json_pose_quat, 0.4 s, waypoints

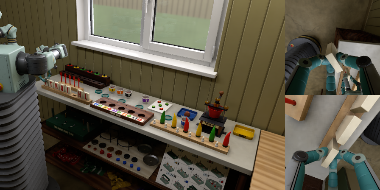R 604 -26 71, 0 0 -100, -87 49 0, 9, tips 0 -18 146, 5 7 144, -9 7 144. L 616 198 206, 0 0 -100, 99 11 0, 7, tips 0 16 146, 6 -7 142, -4 -7 143. Base. Camera -1150 -739 809, 91 -3 -42, 0 -100 7
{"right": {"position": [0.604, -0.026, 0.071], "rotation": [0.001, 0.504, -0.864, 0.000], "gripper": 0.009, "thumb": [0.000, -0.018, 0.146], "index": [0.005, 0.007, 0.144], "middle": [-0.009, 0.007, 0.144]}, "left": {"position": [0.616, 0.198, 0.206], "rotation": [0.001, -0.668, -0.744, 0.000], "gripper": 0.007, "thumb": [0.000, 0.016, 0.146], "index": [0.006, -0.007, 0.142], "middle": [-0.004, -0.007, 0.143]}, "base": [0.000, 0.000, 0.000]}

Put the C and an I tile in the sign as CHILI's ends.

{"right": {"position": [0.607, -0.035, 0.132], "rotation": [0.002, 0.523, -0.853, 0.000], "gripper": 0.034, "thumb": [0.000, 0.017, 0.122], "index": [-0.027, -0.015, 0.109], "middle": [0.025, -0.013, 0.112]}, "left": {"position": [0.593, 0.157, 0.205], "rotation": [-0.001, -0.676, -0.737, -0.005], "gripper": 0.033, "thumb": [0.000, -0.018, 0.122], "index": [-0.024, 0.014, 0.111], "middle": [0.026, 0.016, 0.109]}}
